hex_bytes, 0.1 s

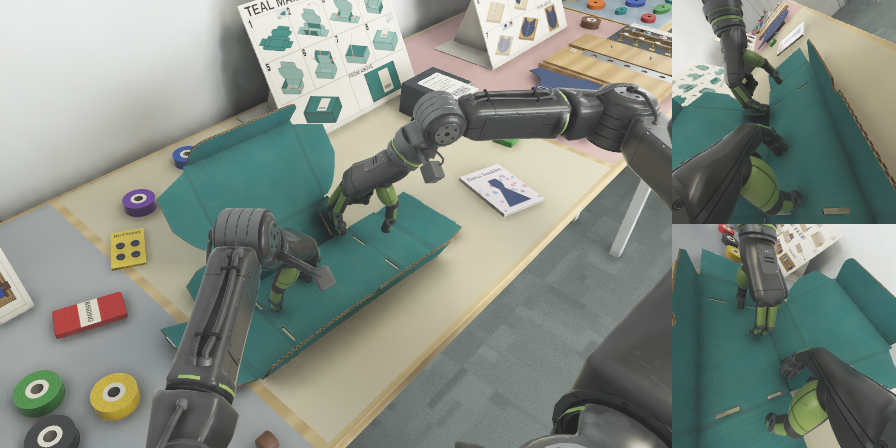R 56 627 737, 1 100 -1, -100 1 1, 57, tips 15 11 124, 23 82 125, 6 83 125, -10 40 66, -22 39 60. L -57 651 614, -11 99 7, -49 1 -87, 58, tips 13 -10 124, 22 -83 124, 6 -82 125, -9 -41 64, -21 -39 59. Base. Camera 669, 1 65 76, 100 -2 0

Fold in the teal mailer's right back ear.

8526D87987C47F57E965E8008008008008008008008008008008008008008008008008008008008008006E7800800800800800800800800800800800800800800800800800800
